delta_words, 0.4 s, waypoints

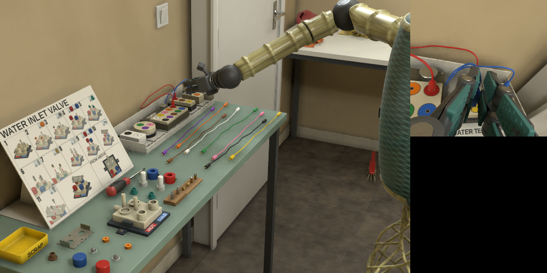R -61 788 2235, -64 39 66, 68 -9 72, 10. Base. Camera 906, 0 41 91, 100 0 0

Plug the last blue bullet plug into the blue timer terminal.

R left 16 down 7 near 59 tipaway 10 ccw 5 tipleft 19 close 10 B500500500
